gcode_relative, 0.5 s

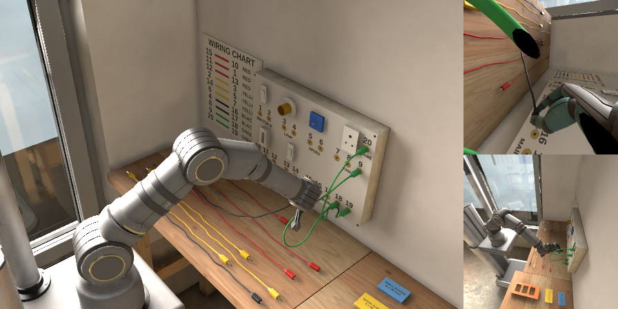R 622 -2 133, 70 2 -71, -3 100 0, 1, tips 13 31 103, 14 51 105, 6 38 53. Base. Camera -183 -690 993, 52 64 -57, 77 -63 0

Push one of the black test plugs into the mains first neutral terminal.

G91 G1 X7.7 Y0.1 Z-1.7 A0.3 B0.1 C0.6 S0.0
M100 (index) -0.5 1.1 0.0
